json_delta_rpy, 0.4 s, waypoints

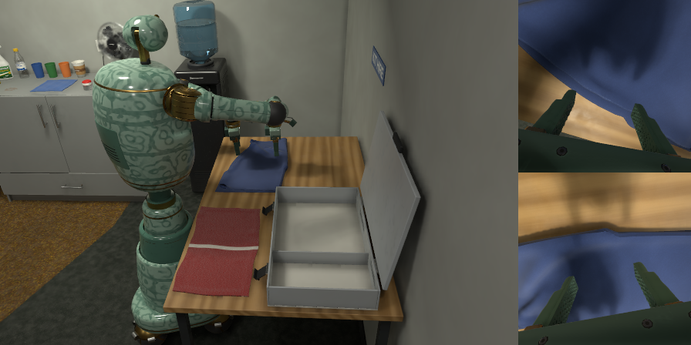R 504 -211 106, 2 -2 -100, -67 -74 0, 76. L 414 -45 85, 8 -5 -100, -66 -75 -1, 75. Base. Camera -675 -1416 997, 57 64 -52, 73 -68 -5

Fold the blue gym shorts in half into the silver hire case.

{"right": {"position": {"x": 40.2, "y": 12.8, "z": -40.6}, "rotation": {"roll": 0.0, "pitch": -0.4, "yaw": -5.3}, "grip": 0.65}, "left": {"position": {"x": -7.9, "y": -12.4, "z": -27.7}, "rotation": {"roll": 1.6, "pitch": 2.2, "yaw": -6.7}, "grip": 0.65}}
